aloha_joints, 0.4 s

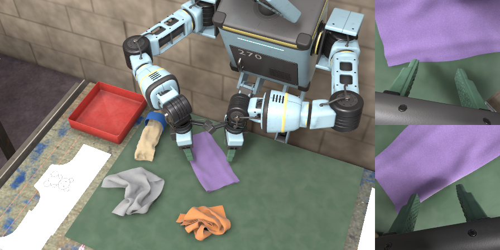R joints 116 26 -87 85 95 -87 -60, 547 -96 914, -7 13 -99, 88 48 0, 58. L joints 122 21 -96 98 91 -78 17, 495 24 913, 6 -12 -99, -87 -49 1, 58. Torso joints 394. Base. Camera 1405 362 2158, -58 -31 -75, -44 90 -3
[2.122, 0.359, -1.669, 1.718, 1.589, -1.362, 0.302, 0.53, 2.016, 0.456, -1.527, 1.485, 1.665, -1.518, -1.044, 0.53, 0.394, 0.000, 0.000, 0.000]

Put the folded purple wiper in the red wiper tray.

[2.107, 0.291, -1.684, 1.715, 1.531, -1.360, 0.650, 0.57, 1.995, 0.359, -1.526, 1.339, 1.652, -1.550, -1.366, 0.56, 0.394, 0.000, 0.000, 0.000]
